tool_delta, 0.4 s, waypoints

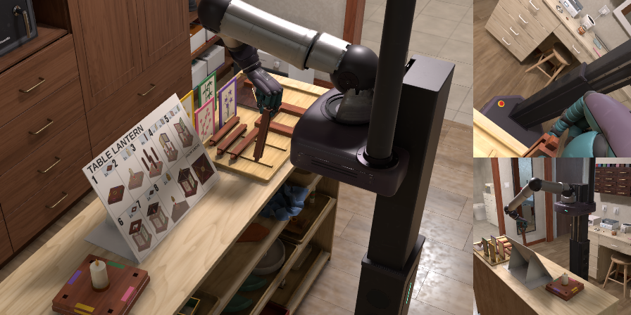R 92 1090 1686, -7 99 -12, 87 0 -49, 9, tips 16 29 124, 16 62 126, 6 44 69, -10 41 61, -22 40 55. Base. Camera 2148, 0 60 80, 100 0 0

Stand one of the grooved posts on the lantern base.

R471491483500500502491t501514496i502486495m500500498r499501498l500501499 B500500500
